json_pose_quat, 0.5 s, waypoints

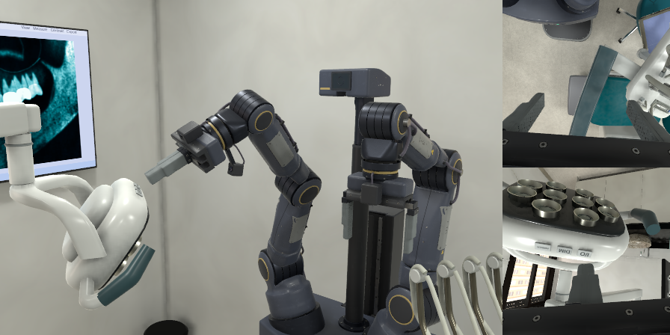R 603 -97 1504, 80 -36 -48, 30 93 -20, 0. L 319 202 1375, 0 0 -100, 0 100 0, 110. Camera 1097 531 1666, -76 -62 -19, -63 77 0
{"right": {"position": [0.603, -0.097, 1.504], "rotation": [0.483, 0.081, 0.857, -0.162], "gripper": 0.000}, "left": {"position": [0.319, 0.202, 1.375], "rotation": [0.001, 0.000, -1.000, 0.000], "gripper": 0.110}}

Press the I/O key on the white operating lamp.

{"right": {"position": [0.620, -0.108, 1.486], "rotation": [0.484, 0.081, 0.856, -0.162]}, "left": {"position": [0.318, 0.202, 1.375], "rotation": [0.000, 0.000, -1.000, 0.000]}}
